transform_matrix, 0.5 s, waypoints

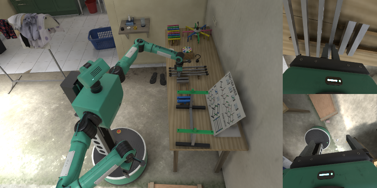R 405 -358 256, 0 0 -100, 0 -100 0, 110. L 484 642 55, 0 0 -100, 27 -96 0, 11. Base. Camera 706 -694 1340, -29 60 -75, 94 31 -11
right matrix: 1.000 0.000 -0.002 0.405 0.000 -1.000 0.000 -0.358 -0.002 0.000 -1.000 0.256; gripper: 0.110
left matrix: 0.964 0.265 0.000 0.484 0.265 -0.964 -0.003 0.642 -0.001 0.003 -1.000 0.055; gripper: 0.011
base: 0.000 0.000 0.000

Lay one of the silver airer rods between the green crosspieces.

right matrix: 1.000 0.000 -0.002 0.404 0.000 -1.000 0.001 -0.358 -0.002 -0.001 -1.000 0.256
left matrix: 0.959 -0.284 0.002 0.551 -0.283 -0.959 -0.008 0.556 0.004 0.007 -1.000 0.223; gripper: 0.000
